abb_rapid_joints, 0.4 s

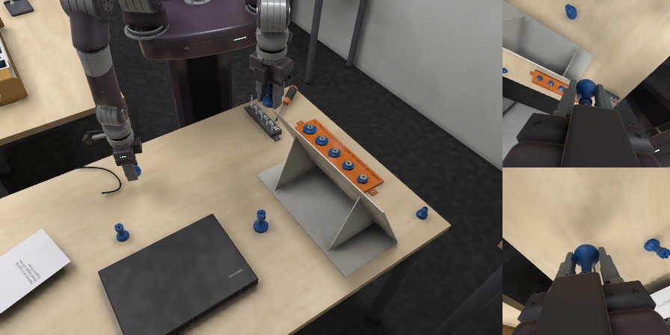R joints 28 41 43 93 0 4 -110, 339 -339 85, -1 0 -100, 99 -15 -1, 45. L joints -21 38 -10 109 -1 43 -37, 449 45 325, 0 1 -100, -85 -53 0, 37. Torso joints 792. Base. Camera 1168 -278 942, -62 24 -75, 35 94 0
T_ROB_R: MoveAbsJ [28.4,40.7,43.1,92.7,0.1,3.9,-109.6], vmax, fine, tool0;
T_ROB_R: g_MoveTo 45.0;
T_ROB_L: MoveAbsJ [-20.5,38.3,-10.3,108.9,-0.6,43.4,-37.0], vmax, fine, tool0;
T_ROB_L: g_MoveTo 36.9;
Set_torso [791.5];
Set_base [0.0,0.0,0.0];

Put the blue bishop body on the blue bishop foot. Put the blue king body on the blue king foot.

T_ROB_R: MoveAbsJ [28.3,41.4,42.7,91.9,-0.1,4.6,-109.3], vmax, fine, tool0;
T_ROB_R: g_MoveTo 35.4;
T_ROB_L: MoveAbsJ [-20.5,39.2,-10.4,107.7,-0.6,44.0,-37.1], vmax, fine, tool0;
T_ROB_L: g_MoveTo 27.3;
Set_base [16.0,-5.2,0.2];
